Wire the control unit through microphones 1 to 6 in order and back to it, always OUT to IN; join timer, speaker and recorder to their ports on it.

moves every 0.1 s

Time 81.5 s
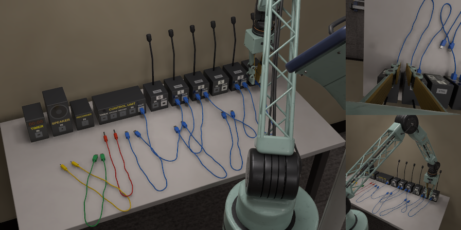C541 R593810670499600501407500464020e585638591

R463501462499502500500
R462501463498502500500
R463501463498503500500
R463501463
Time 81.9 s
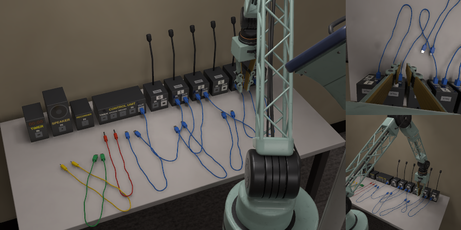C541 R578811655501600502406501467020e576631584

R463501462498502501500
R464501463498502501500
R467501466499502501500
R470501470499502501500
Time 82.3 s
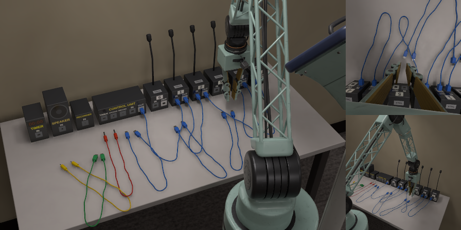C541 R563811640501600502405502469020e566626577

R477501477
R485501485498501501500
R493501493
R498500498
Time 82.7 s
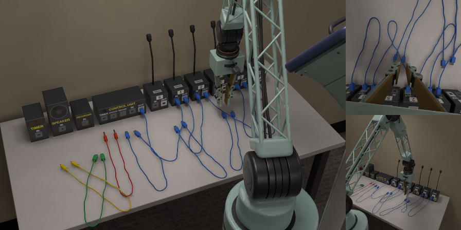C541 R556811632501600501404501471020e561624574

hold
R500500500
hold
hold
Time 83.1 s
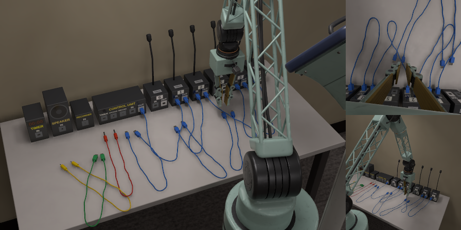C541 R556812632500600500404500471020e562624575

hold
R503500493
R506500485
R509501473
R511506467500501500500
